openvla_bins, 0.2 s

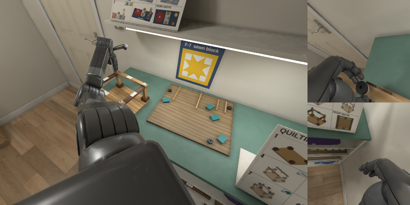R 431 488 104, -24 73 64, 92 -4 39, 96, tips 15 -12 123, 21 106 124, 4 106 125, -13 107 122, -28 104 102. L -260 -233 848, 1 69 72, 25 70 -67, 32, tips 15 -23 125, 24 -70 126, 6 -70 126, -10 -40 61, -21 -40 55. Base. Head 62 46. Camera 619, 0 -70 -72

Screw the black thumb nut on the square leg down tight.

128 128 128 128 128 128 255 128 128 128 128 128 128 128 128 128 128 128 128 128 128 128 128 128 128 128 75 73 87 128 128 128 128 128 128 128 128 128 128 128 128 128 128 128 128 128 128 128 128
